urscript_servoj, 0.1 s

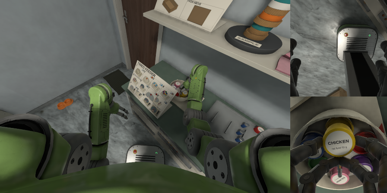R joints 13 25 17 66 136 130 13, 605 -307 97, 9 2 -100, -31 95 0, 43, tips 18 -29 146, 18 30 146, -18 5 143, -18 -5 143. L joints 3 -63 88 91 110 159 -163, 326 212 180, 0 0 -100, 0 -100 0, 126, tips 18 74 147, 18 -74 147, -18 -74 147, -18 74 147. Torso joints 753. Base. Camera 103 4 785, 53 3 -85, 6 -100 0
servoj([0.2269, 0.4406, 0.3024, 1.1449, 2.3699, 2.2653, 0.2256]) # right
rq_move(168) # right
set_thumb([0.018, -0.029, 0.146]) # right
set_index([0.018, 0.030, 0.146]) # right
set_middle([-0.018, 0.005, 0.143]) # right
set_ring([-0.018, -0.005, 0.143]) # right
servoj([0.0588, -1.0974, 1.5414, 1.5951, 1.9201, 2.7802, -2.8506]) # left
rq_move(0) # left
set_thumb([0.018, 0.074, 0.147]) # left
set_index([0.018, -0.074, 0.147]) # left
set_middle([-0.018, -0.074, 0.147]) # left
set_ring([-0.018, 0.074, 0.147]) # left
set_torso([0.753])
set_base([0.000, 0.000, 0.0000])

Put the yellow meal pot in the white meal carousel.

servoj([0.2424, 0.3965, 0.2693, 1.2024, 2.4721, 2.1510, 0.2857]) # right
rq_move(198) # right
set_thumb([0.018, -0.005, 0.138]) # right
set_index([0.018, -0.004, 0.133]) # right
set_middle([-0.018, -0.018, 0.129]) # right
set_ring([-0.018, 0.019, 0.129]) # right
servoj([0.0594, -1.0955, 1.5407, 1.5935, 1.9206, 2.7797, -2.8508]) # left
set_base([0.000, 0.000, 0.0002])
